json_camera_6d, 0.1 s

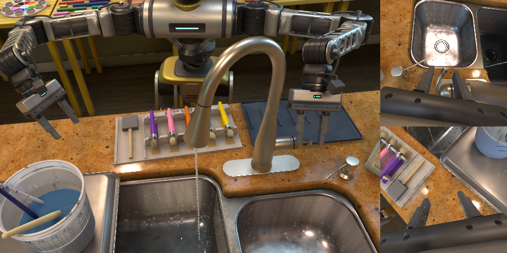R -344 2 863, 47 77 43, -49 63 -60, 60. L 292 32 762, -3 98 18, -99 -5 10, 40. Base. Camera 1626, -4 -71 -71
{"right": {"position": [-0.344, 0.002, 0.863], "rotation": [0.734, -0.070, -0.676, -0.493, 0.629, -0.601], "gripper": 0.060}, "left": {"position": [0.292, 0.032, 0.762], "rotation": [-0.110, 0.170, -0.979, -0.993, -0.053, 0.102], "gripper": 0.040}, "base": [0.000, 0.000, 0.000]}

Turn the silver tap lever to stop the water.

{"right": {"position": [-0.344, 0.002, 0.863], "rotation": [0.733, -0.072, -0.677, -0.492, 0.630, -0.601], "gripper": 0.060}, "left": {"position": [0.291, 0.043, 0.764], "rotation": [-0.110, 0.168, -0.980, -0.993, -0.053, 0.103], "gripper": 0.040}, "base": [0.000, 0.000, 0.000]}
